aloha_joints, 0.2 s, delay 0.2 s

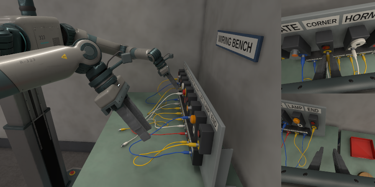R joints 72 71 -72 123 58 -72 54, 620 -391 321, 57 1 -82, 2 -100 0, 34. L joints 60 44 -67 98 42 -72 53, 761 288 205, 58 1 -81, 2 -100 0, 12. Torso joints 859. Base. Camera 666 -795 607, -13 91 -38, 99 12 -3
[1.053, 0.770, -1.162, 1.704, 0.728, -1.249, 0.921, 0.09, 1.265, 1.237, -1.258, 2.152, 1.018, -1.263, 0.939, 0.27, 0.859, 0.000, 0.000, 0.000]

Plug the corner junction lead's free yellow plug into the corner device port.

[1.080, 0.742, -1.182, 1.623, 0.742, -1.208, 0.890, 0.00, 1.266, 1.228, -1.259, 2.136, 1.021, -1.263, 0.931, 0.27, 0.858, 0.000, 0.000, 0.001]
